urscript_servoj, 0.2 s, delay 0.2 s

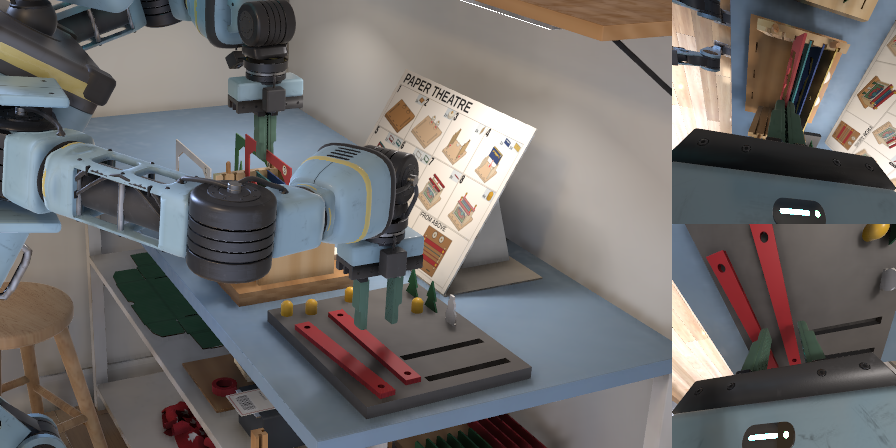R joints 113 60 -87 97 87 -88 -58, 523 -361 851, -1 0 -100, 100 10 -1, 38. L joints 137 13 -95 91 107 -89 -9, 483 5 983, 0 1 -100, 100 6 0, 1. Torso joints 362. Base. Camera -74 -1633 1535, 36 86 -36, 93 -37 3
servoj([1.9806, 1.0434, -1.5139, 1.6978, 1.5152, -1.5426, -1.0157]) # right
rq_move(166) # right
servoj([2.3993, 0.2246, -1.6538, 1.5942, 1.8626, -1.5604, -0.1522]) # left
rq_move(252) # left
set_torso([0.362])
set_base([0.000, 0.000, 0.0000])

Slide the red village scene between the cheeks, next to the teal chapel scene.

servoj([1.9795, 1.0433, -1.5145, 1.6976, 1.5147, -1.5418, -1.0158]) # right
servoj([2.2990, 0.2291, -1.7039, 1.6349, 1.7603, -1.4815, -0.1234]) # left
rq_move(255) # left
